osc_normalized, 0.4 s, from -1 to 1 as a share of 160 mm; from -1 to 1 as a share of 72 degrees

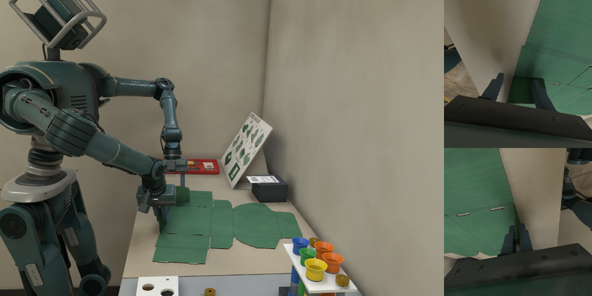R 401 -115 892, 8 42 -90, -99 -3 -10, 8. L 398 100 895, 8 -35 -93, 100 6 7, 58. Base. Camera 617 -1209 1403, -3 97 -24, 100 5 5

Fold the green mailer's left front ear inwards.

[0.000, 0.000, 0.000, 0.000, 0.000, 0.000, 0.90, -0.006, -0.272, 0.002, -0.055, -0.002, -0.007, 0.47, 0.000, 0.000, 0.000]
